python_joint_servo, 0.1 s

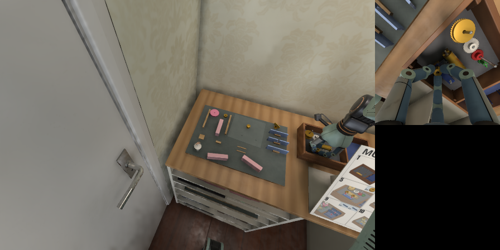R joints 16 42 84 3 47 56, 540 -157 56, 0 0 -100, 29 -96 0, 13, tips 0 -14 147, 13 7 146, -12 8 146. Torso joints 279. Base. Camera 40 236 699, 54 20 -82, 36 -93 0
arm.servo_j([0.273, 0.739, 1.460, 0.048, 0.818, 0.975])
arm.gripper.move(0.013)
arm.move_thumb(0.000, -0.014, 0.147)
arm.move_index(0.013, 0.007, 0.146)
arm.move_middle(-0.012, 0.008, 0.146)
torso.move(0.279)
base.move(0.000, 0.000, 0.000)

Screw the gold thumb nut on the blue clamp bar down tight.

arm.servo_j([0.274, 0.741, 1.456, 0.048, 0.821, 0.900])
arm.gripper.move(0.000)
arm.move_thumb(0.000, -0.009, 0.145)
arm.move_index(0.007, 0.004, 0.144)
arm.move_middle(-0.007, 0.004, 0.144)
